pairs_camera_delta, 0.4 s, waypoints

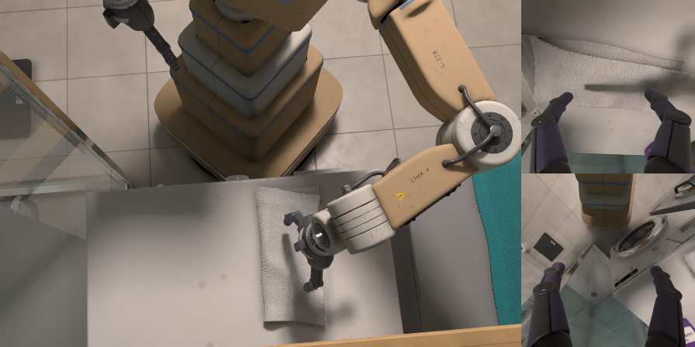R -203 -231 950, 0 23 97, 76 63 -15, 126, tips 0 -74 146, 0 74 147. L 70 148 1023, -20 30 93, 28 93 -24, 110, tips 0 64 146, 0 -62 147. Camera 1935, 0 -24 -97

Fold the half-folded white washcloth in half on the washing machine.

R: position x=+0 y=+0 z=+0 rotation rx=-0.1 ry=+0.0 rz=+0.0 | L: position x=-5 y=-4 z=+18 rotation rx=+1.0 ry=+3.3 rz=+11.6 grip=+1 thumb thumb_x=+0 thumb_y=+0 thumb_z=+0 index index_x=+0 index_y=-1 index_z=+0
